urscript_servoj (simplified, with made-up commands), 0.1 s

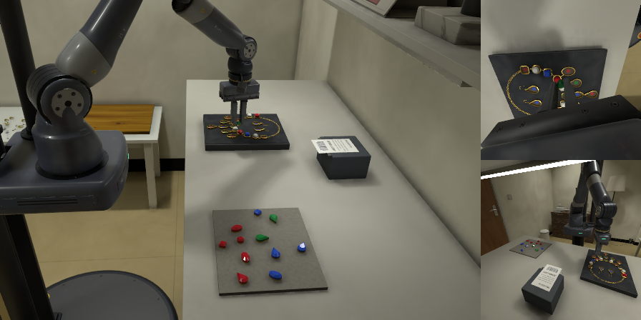R joints -30 47 80 0 52 107, 491 245 897, 0 0 -100, -97 -23 0, 14. Torso joints 526. Base. Camera 335 -870 1428, 13 85 -51, 99 -12 4
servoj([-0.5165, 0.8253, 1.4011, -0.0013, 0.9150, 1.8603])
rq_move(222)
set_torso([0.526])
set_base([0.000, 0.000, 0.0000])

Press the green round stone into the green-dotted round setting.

servoj([-0.5882, 0.8718, 1.3348, 0.0056, 0.9338, 1.9224])
rq_move(255)
set_base([0.000, 0.000, 0.0001])
